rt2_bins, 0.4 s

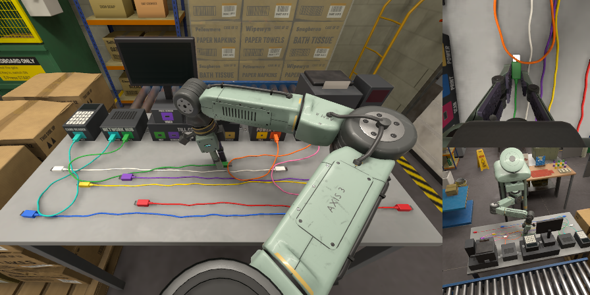R 644 7 25, 1 -26 -97, -100 -3 -1, 16. Base. Head 0 45. Camera 237 0 497, 71 0 -71, 0 -100 0

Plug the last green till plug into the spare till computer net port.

0 127 158 139 128 128 128 255 128 128 128 128 128
